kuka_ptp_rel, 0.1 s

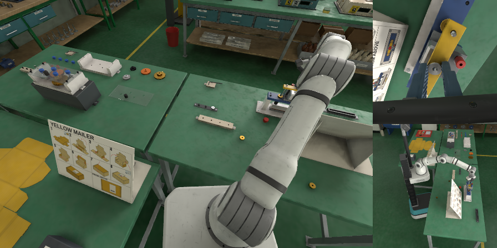R joints 39 58 48 0 74 43, 627 -453 207, 1 0 -100, 99 14 1, 20. Torso joints 591. Base. Head -2 53. Camera -3 147 764, 60 -2 -80, -4 -100 0

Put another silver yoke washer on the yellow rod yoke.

PTP_REL {A1 0.00, A2 -0.04, A3 0.07, A4 0.00, A5 -0.03, A6 0.00}
GRIP(35.7)
